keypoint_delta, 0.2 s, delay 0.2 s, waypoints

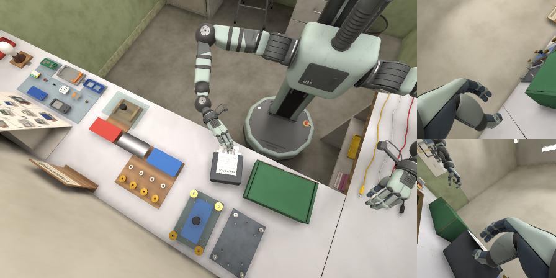R 34 728 231, 35 62 -70, 28 -78 -55, 26, tips 13 21 104, 20 58 105, 5 59 105, -8 34 56. L 453 632 22, -44 76 -47, 52 65 56, 36, tips 13 -15 104, 20 -64 105, 5 -63 105, -9 -34 56. Base. Camera 809, -6 94 34, 100 6 0

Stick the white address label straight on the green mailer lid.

R500500500504490493497510507t500506500i500493500m500492500r500500500 L500499499496498500501504504t500499500i500500500m501500500r500500500 B500500500
